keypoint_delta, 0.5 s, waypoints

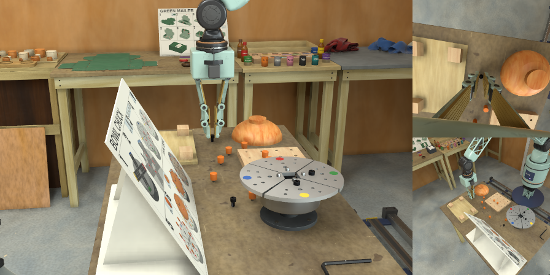R 14 467 1377, 0 100 0, 99 0 11, 12. Base. Camera 507, 0 34 94, 100 1 0

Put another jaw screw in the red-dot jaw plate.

R503485493512500500487500498
